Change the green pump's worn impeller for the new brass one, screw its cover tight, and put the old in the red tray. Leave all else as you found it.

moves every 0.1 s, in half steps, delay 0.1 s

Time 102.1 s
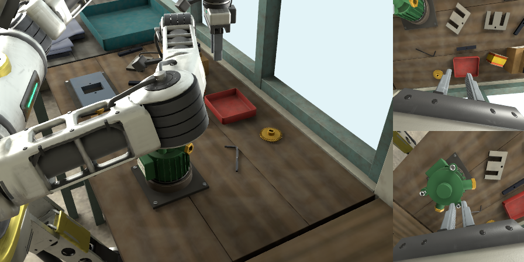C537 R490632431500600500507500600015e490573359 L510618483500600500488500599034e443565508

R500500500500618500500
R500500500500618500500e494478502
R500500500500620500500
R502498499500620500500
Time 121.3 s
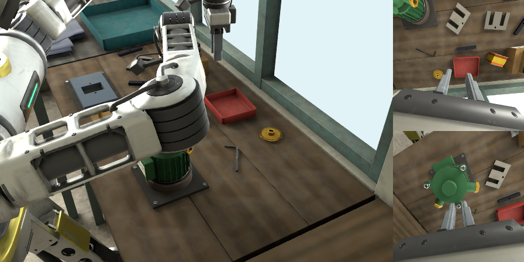C537 R490631431500600500485500599015e490574359 L510618483500600500488500599034e443565508

R500500500501620502500
R500500500500618500500e496480501
R500500500500618500500
R500500500500620500500
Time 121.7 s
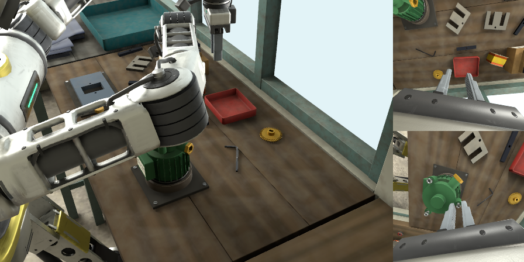C537 R490631431500600500567500574015e489571359 L510618483500600500488500599034e443565508

R500500500500620500500
R500500500500618500500
R500500500500618500500
R500500500500620500500
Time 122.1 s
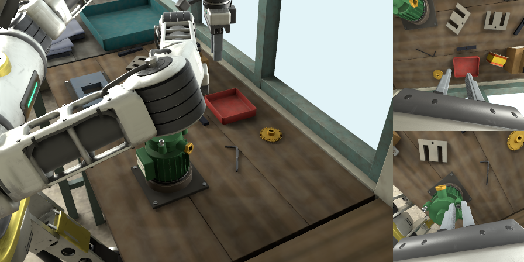C537 R490631431500600500600500494015e489568359 L510618483500600500488500599034e443565508

R500500500500620500500e491476504
R500500500500618500500
R500500500500618500500
R500500500500618500500
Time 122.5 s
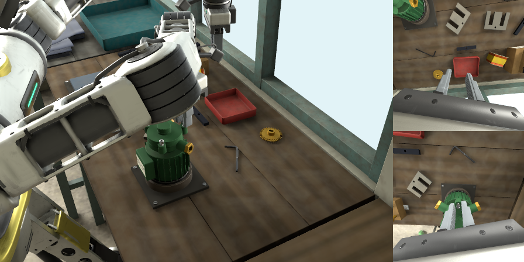C537 R490631431500600500558500419015e487563360 L510618483500600500488500599034e443565508

R500498500500618500500
R500500500500604500485
R500500500500522500500
R500500500500432500500
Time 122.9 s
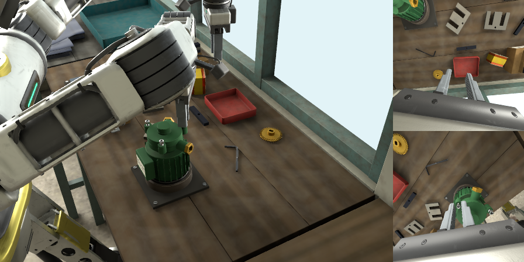C537 R490631431500600500478500402011e485559361 L510618483500600500488500599034e443565508

R500500500500388500500
R500500500500380500500
R500500500500380500500
R500500500500382500500
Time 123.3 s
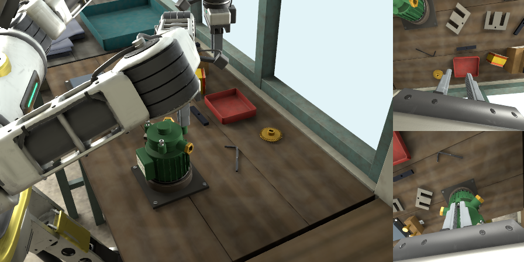C537 R490631431500600500543500410009e487563360 L510618483500600500488500599034e443565508

R500500500500382500500
R500500500500382500500e505514496
R502500499500380500500
R502500499500380500500
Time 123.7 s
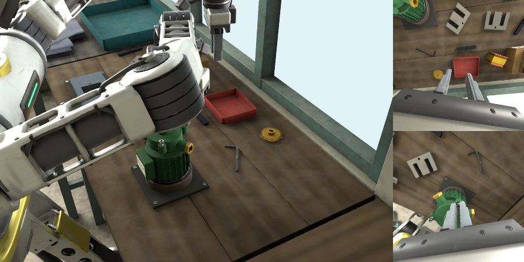C537 R490631431500600500597500476009e488567360 L510618483500600500488500599034e443565508

R502500499500382500500
R502500499500382500500
R502502499500382500500
R502502499500380500500
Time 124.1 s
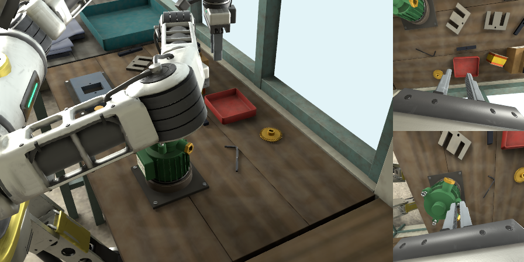C537 R490631431500600500579500561009e489571359 L510618483500600500488500599034e443565508

R502502499500380500500
R502502499500382500500
R502502499500382500500
R503502500499380498500
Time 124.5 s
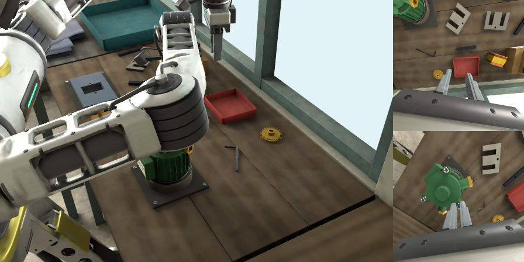C537 R489631431500600500503500600009e490574359 L510618483500600500488500599034e443565508

R503502500499380498500
R501502502500382500500
R501502502500382500500
R501502502500390500500
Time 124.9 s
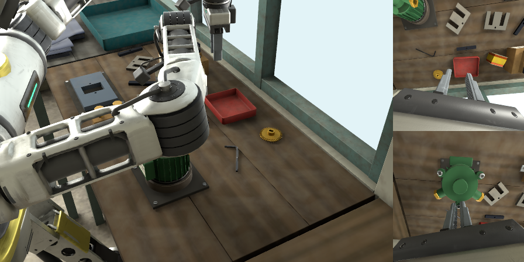C537 R490631431500600500424500565009e491577359 L510618483500600500488500599034e443565508

R501502502500430500500
R501502502502474499500
hold
hold
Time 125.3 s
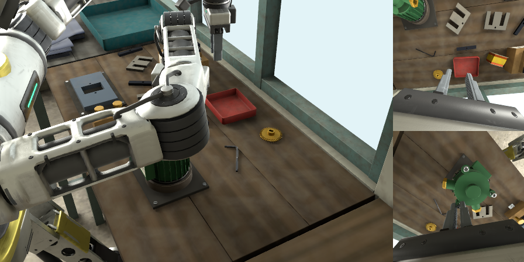C537 R490631431500600500402500518009e491578359 L510618483500600500488500599034e443565508

R501502502500500500510
R501502502500500500507
hold
R498500501
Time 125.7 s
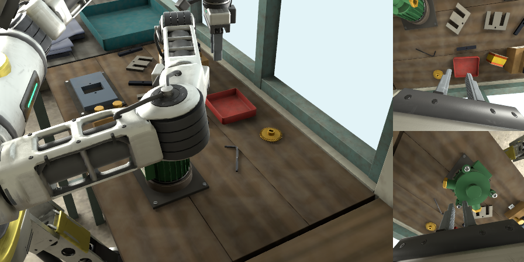C537 R490631431500600500401500517016e491578359 L510618483500600500488500599034e443565508

R497498500
R498492501
R500486500500504500500e497482500
R495480496500514500500e498478497
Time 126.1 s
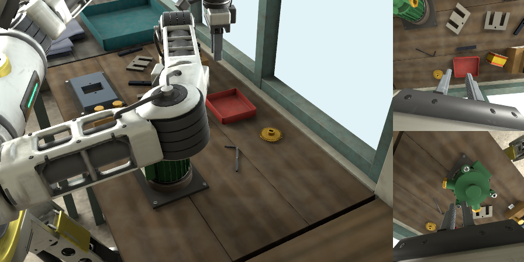C537 R490631431500600500401500517016e491578359 L510618483500600500488500599034e443565508

R491478494500528500530e499484496
R480486490500550500500
R473494488500570500500
R469500486500582500500
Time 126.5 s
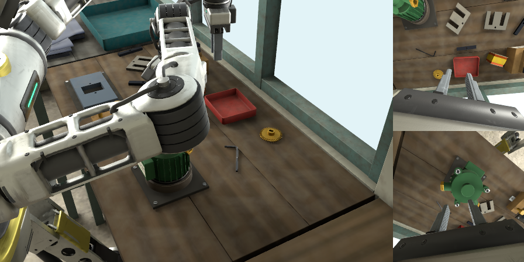C537 R487627430500600500408500538046e490574358 L510618483500600500488500599034e443565508

R469502486500582500500
R472506486501570502500
R480510490501554502500
R488518494498532501500
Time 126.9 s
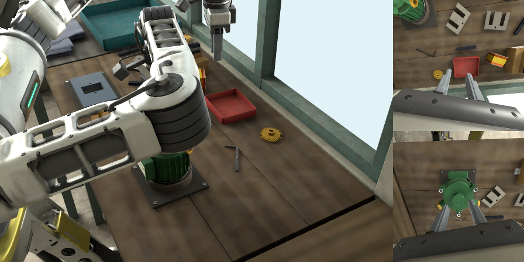C537 R481627427500600500443500582046e491572355 L510618483500600500488500599034e443565508

R496524498
R500522500
R500516500
hold
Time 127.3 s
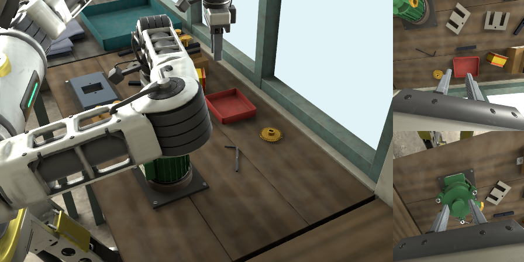C537 R480632426500600500455500589046e491574355 L510618483500600500488500599034e443565508

R500502500502500499460
R500500500502500499460
R500500500500500500460
R500500500500500500490
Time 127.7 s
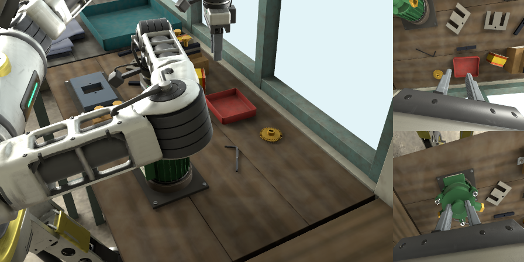C537 R479633426500600500455500589029e491574355 L510618483500600500488500599034e443565508

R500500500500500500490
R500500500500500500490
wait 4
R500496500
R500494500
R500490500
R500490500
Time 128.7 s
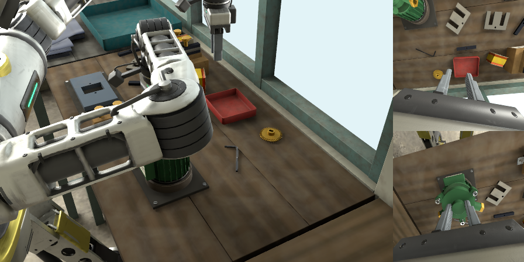C537 R479632426500600500455500589030e491574355 L510618483500600500488500599034e443565508

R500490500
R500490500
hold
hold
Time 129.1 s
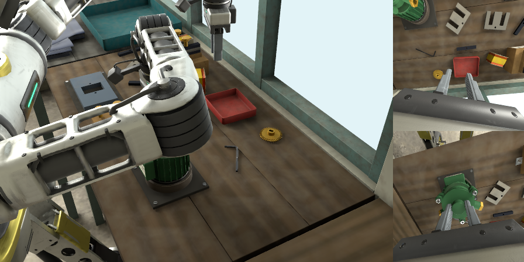C537 R479630426500600500455500589030e491573355 L510618483500600500488500599034e443565508

hold
hold
R500502500500500500470
R500496500
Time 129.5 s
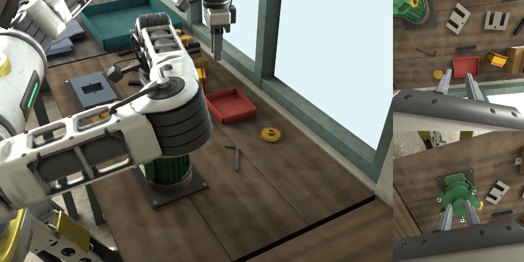C537 R479630426500600500455500589029e491573355 L510618483500600500488500599034e443565508

R500488500
R503476498 L495500494
R508464491 L490500483500498500500
R522464473500504500500 L481502462502492499500
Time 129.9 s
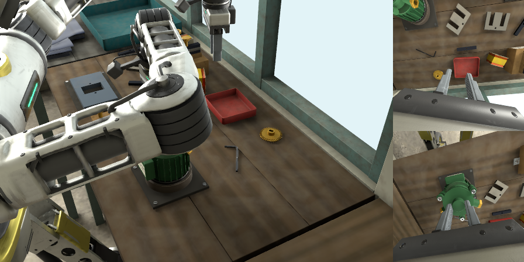C537 R480627426500600500455500589029e491572354 L510618482500600500488500599034e443565509

R540474450500506500500 L468504437500488500500
R556486431500506500500 L456506418500486500500
R565492419500508500500 L451506407500484500500e503480490
R570496413498510501500 L448506404500484500500
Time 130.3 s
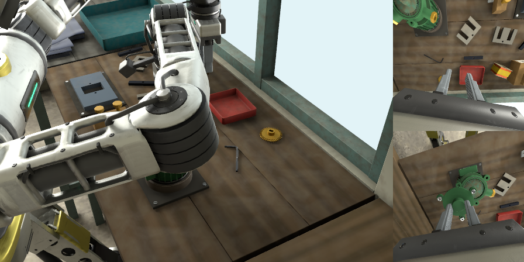C537 R489622414500600501459499591029e492570344 L502619468500600500479500598034e442564509

R570498410498508501500 L449506405498484501500
R570498413500508500500e493502420 L449508405498484501500
R570496413499510498500e489502426 L449508405498482501500
R568494414499510498500e487502432 L449506405500484500500
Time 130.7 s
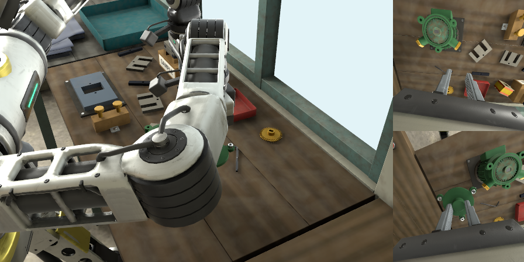C537 R505622395500600500465499594029e492571326 L491621447500600501467500595034e446559504

R566498418500508500500 L451506407500484500500
R556498431500506500500 L459510421498486501500
R539498451 L470512443498490501500
R521498474499504498500 L480514467498494501500
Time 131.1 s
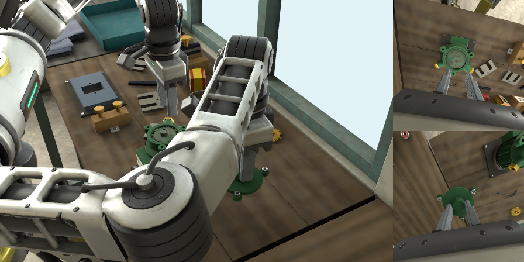C537 R517621378500600501471499596029e490573313 L481622429500600501457499590034e453553495

R508498491 L492512486
hold
L500502500
hold
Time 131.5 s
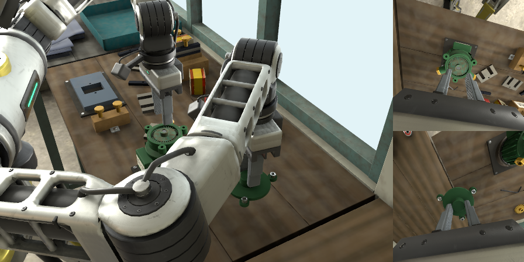C537 R519621376500600500472500596029e489573311 L480624426500600500456500590034e456553492

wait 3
L500506500
L500514500
L500524500e505502496
L499530498
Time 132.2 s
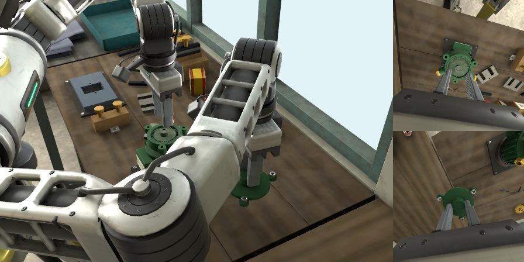C537 R519621376500600500472500596029e489573311 L480626426500600500456500590034e456554492

L499532498
L498532501
L499524498
L499516498
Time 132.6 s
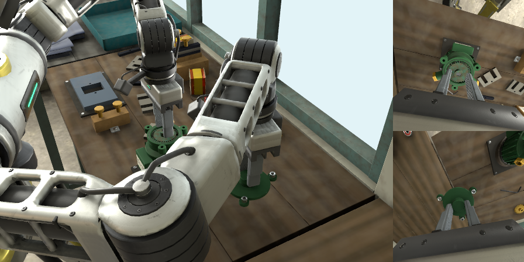C537 R519621376500600500472500596029e489573311 L479633426500600500456500590034e458555491

hold
hold
L500500500
L500500500500500500466
hold
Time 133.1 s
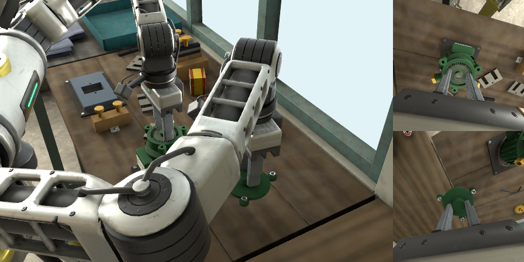C537 R519621376500600500472500596029e489573311 L479635426500600500456500590034e459556491

hold
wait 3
L500496500
L500488500
L500476500
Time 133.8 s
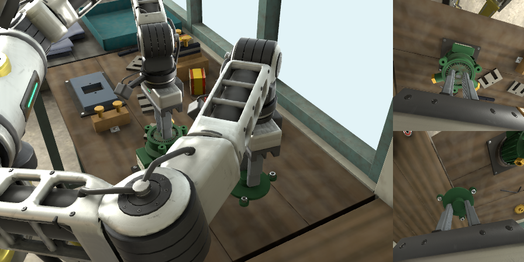C537 R519621376500600500472500596029e489573311 L479634426499600500456500590018e459556491

L501468502
L507460510
L514458522
L527470547
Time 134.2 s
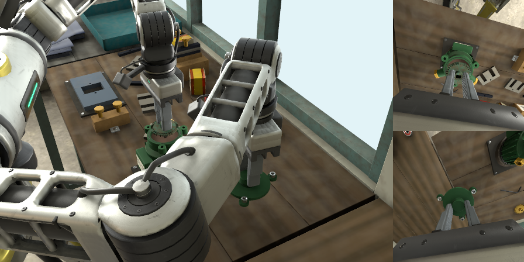C537 R519621376500600500472500596029e489573311 L480628427500600500456500590018e457554492

L541484572e464510539
L550498587
L552506593
L552520593
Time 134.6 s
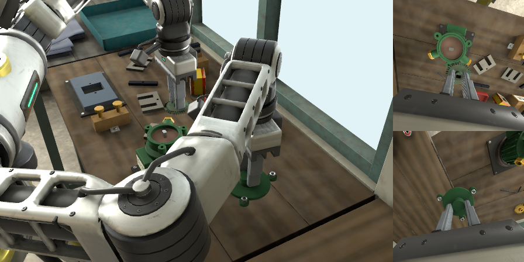C537 R519621376500600500472500596029e489573311 L488624440499600500456500590018e450557500

L553530591
L551538589
L551542589e492528516
L550544587e497522510
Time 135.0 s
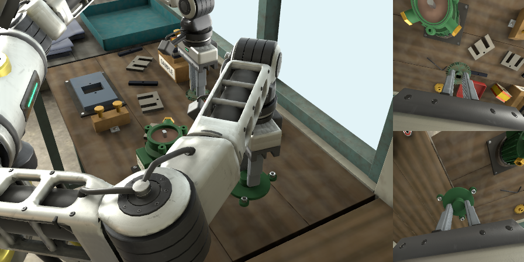C537 R519621376500600500472500596029e489573311 L499630460499600500456500590018e446564507

L550544587e502522506
L552542586e508524501
L552542586e513524498
L549542583
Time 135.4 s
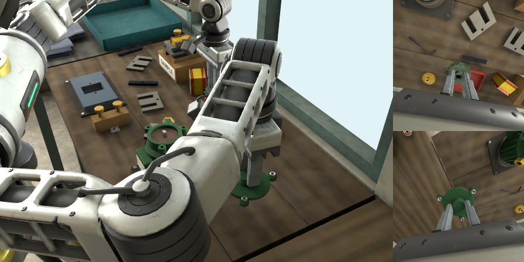C537 R519621376500600500472500596029e489573311 L510639479499600500456500590018e446570508

L546538578
L536528558
L524516535500500497500
L512506513
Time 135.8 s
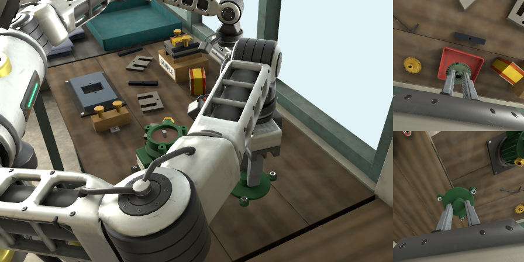C537 R519621376500600500472500596029e489573311 L519648496499600500456500590018e451575506

hold
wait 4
L499498498
hold
hold
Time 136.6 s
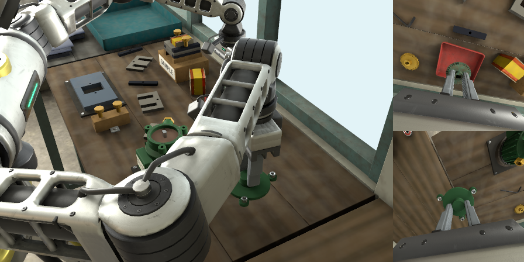C537 R519621376500600500472500596029e489573311 L521648497500600500456500590018e451576506

hold
L498514501
L497532500
L497552500
L497564500e509520496
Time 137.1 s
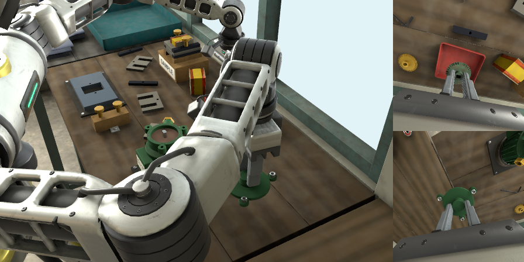C537 R519621376500600500472500596029e489573311 L521652497500600500456500590018e452578506

L498558501
L500544500
L502526499
L500514500
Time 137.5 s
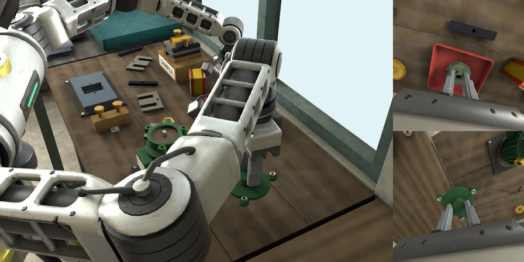C537 R519621376500600500472500596029e489573311 L520664497500600500456500590018e454582505

L500504500
hold
hold
L500500500500500500515
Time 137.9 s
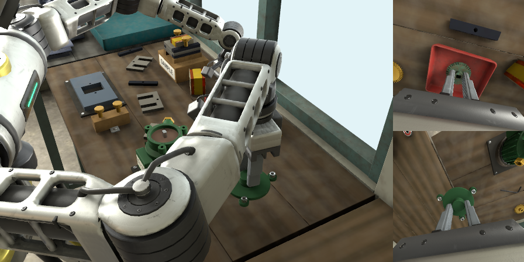C537 R519621376500600500472500596029e489573311 L520666497500600500456500590018e454583505

hold
hold
hold
L500496500
L500490500
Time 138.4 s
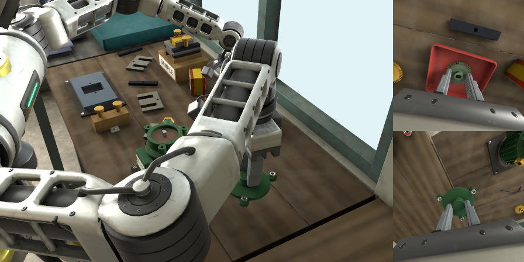C537 R519621376500600500472500596029e489573311 L521666497500600500456500590033e454583505

L500476500
L502458496
L509444486500498500500
L520440473500492500500
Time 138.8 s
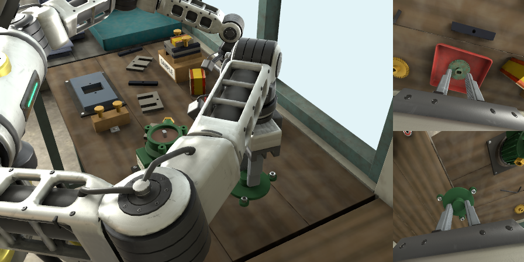C537 R519621376500600500472500596029e489573311 L521659497500600500455500590033e453581505

L535450456500484500500e530472470
L547468440500474500500e546482455
L556480428500466500500e558496444
L560490423500464500500e559504436
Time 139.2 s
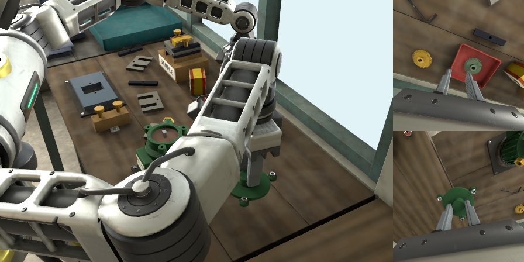C537 R519621376500600500472500596029e489573311 L529650486500600500443500582033e459576500

L561496425500464500500e558506427
L556500428500466500500
L547508440500472500500
L534518455500482500500
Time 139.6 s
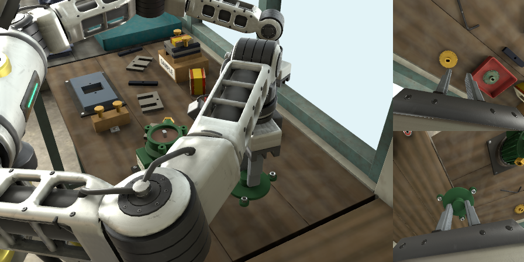C537 R519621376500600500472500596029e489573311 L542649470500600500423500564033e471578484

L521522472499490498500
L510520487
L505512496
hold
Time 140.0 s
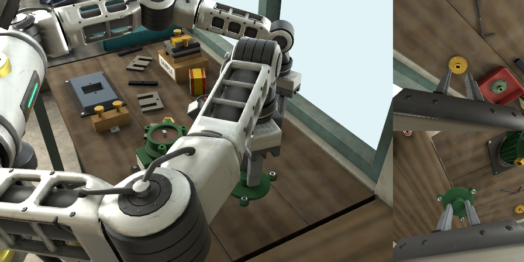C537 R519621376500600500472500596029e489573311 L546653465500600500419500559033e476582476

hold
hold
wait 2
L500512500
L500526500500498500500
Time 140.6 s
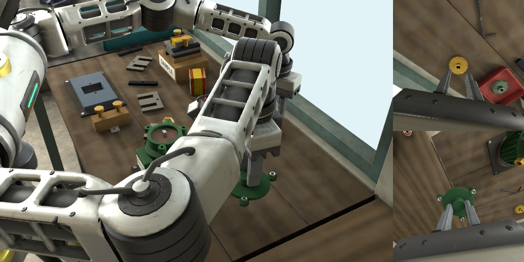C537 R519621376500600500472500596029e489573311 L546653465500600500419500559033e476583476

L500540500500496500500
L502548499500496500500
L502544499
L501534502
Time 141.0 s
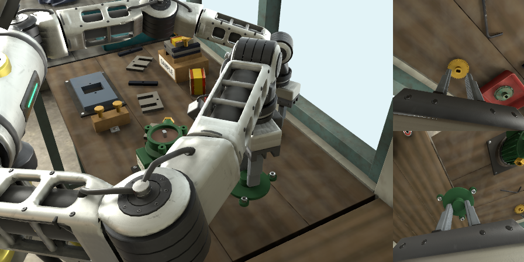C537 R519621376500600500472500596029e489573311 L546661465500600500418500557033e477588475

L500520500
L500512500
L500506500
hold
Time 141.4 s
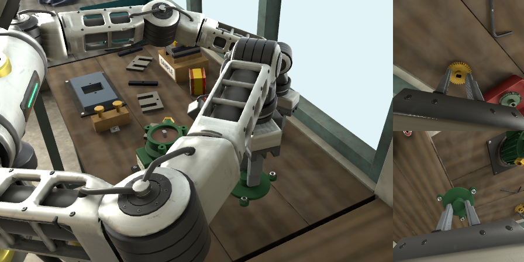C537 R519621376500600500472500596029e489573311 L546666465500600500418500557033e477591473

hold
L500500500500498500466
hold
hold
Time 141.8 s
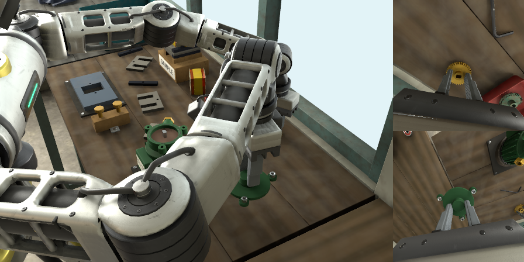C537 R519621376500600500472500596029e489573311 L546667465500600500417500557019e477591473

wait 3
L500490500
L500476500
Re500500500 L500450500e497464510
L495430496500502500500e494448515
